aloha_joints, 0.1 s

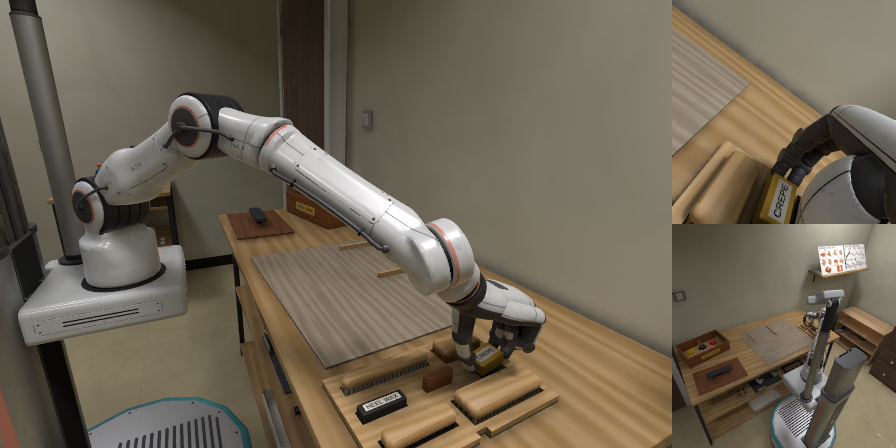R joints 52 56 62 41 55 -102, 669 -511 41, 17 4 -98, 98 4 17, 51, tips 19 30 176, 34 102 178, 9 103 178, -14 61 80, -31 59 72. Torso joints 478. Base. Camera 206 -870 440, 40 87 -29, 91 -41 1
[0.899, 0.981, 1.074, 0.717, 0.956, -1.778, 0.38, 0.019, 0.030, 0.176, 0.034, 0.102, 0.178, 0.009, 0.103, 0.178, -0.014, 0.061, 0.080, -0.031, 0.059, 0.072, 0.478, 0.000, 0.000, 0.000]

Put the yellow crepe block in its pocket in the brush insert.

[0.911, 1.032, 0.995, 0.678, 1.033, -1.739, 0.27, 0.022, 0.047, 0.173, 0.033, 0.092, 0.176, 0.009, 0.095, 0.176, -0.014, 0.062, 0.079, -0.030, 0.059, 0.072, 0.477, 0.000, 0.000, 0.000]
